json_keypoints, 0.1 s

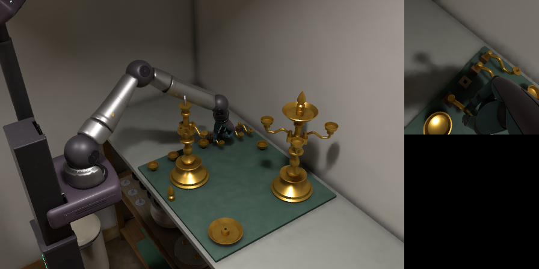R 670 116 55, -34 13 -93, 93 21 -31, 0, tips 15 35 125, 16 56 127, 6 43 74, -10 40 66, -21 39 60. Base. Camera -218 -1239 1258, 42 69 -59, 85 -53 -3
{"arm": {"points": [710.8, 99.5, 166.9, 660.6, 113.6, 58.4, 679.2, 117.8, 52.2], "thumb": [15.2, 34.9, 125.1], "index": [16.3, 56.1, 126.8], "middle": [6.1, 43.4, 73.9], "ring": [-9.9, 39.9, 65.6], "little": [-21.2, 39.3, 59.9]}, "base": [0.0, 0.0, 0.000]}

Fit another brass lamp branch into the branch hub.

{"arm": {"points": [710.9, 99.6, 166.6, 660.7, 113.6, 58.0, 679.3, 117.8, 51.8], "thumb": [15.7, 41.3, 122.5], "index": [17.3, 48.5, 123.2], "middle": [6.1, 43.4, 71.4], "ring": [-9.9, 40.4, 63.1], "little": [-21.2, 39.3, 57.8]}, "base": [0.0, 0.2, 0.000]}
